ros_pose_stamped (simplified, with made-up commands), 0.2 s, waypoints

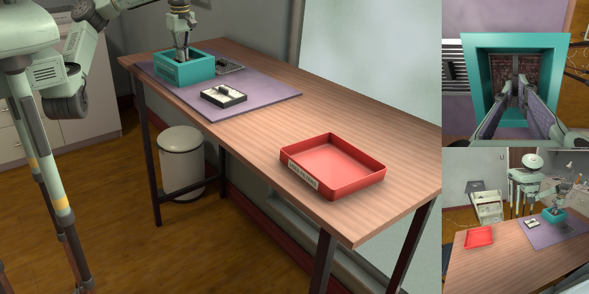R 648 -22 88, 0 0 -100, -100 1 0, 10. Base. Camera -16 -1111 509, 51 67 -54, 79 -61 -1
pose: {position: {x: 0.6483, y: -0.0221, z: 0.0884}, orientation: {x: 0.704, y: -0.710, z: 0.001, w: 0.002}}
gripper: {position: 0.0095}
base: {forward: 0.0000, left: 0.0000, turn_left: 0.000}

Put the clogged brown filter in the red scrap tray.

pose: {position: {x: 0.6485, y: -0.0221, z: 0.1031}, orientation: {x: 0.702, y: -0.712, z: 0.002, w: 0.005}}
gripper: {position: 0.0000}
base: {forward: -0.0001, left: 0.0003, turn_left: 0.000}
